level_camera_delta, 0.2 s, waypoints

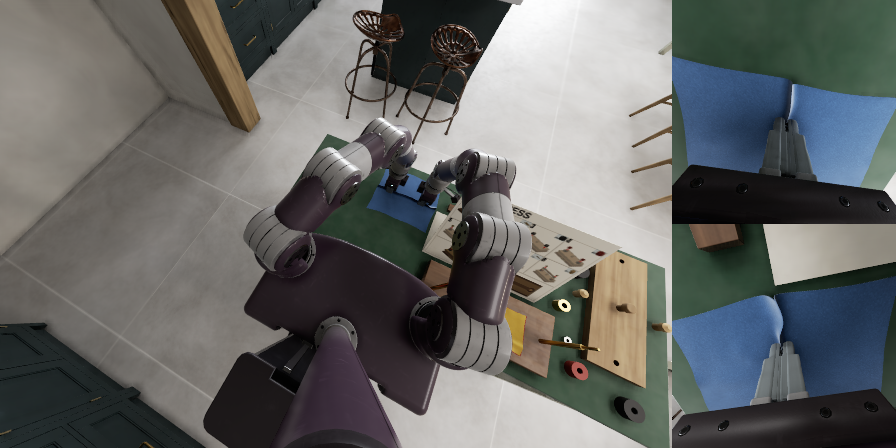R 358 842 424, 0 100 0, -45 0 -89, 2. L 231 842 486, 0 100 0, 45 0 89, 2. Base. Camera 855, 0 93 36, 100 0 0

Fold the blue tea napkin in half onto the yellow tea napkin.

R500498499499500500498 L500497499500500500498 B500500500
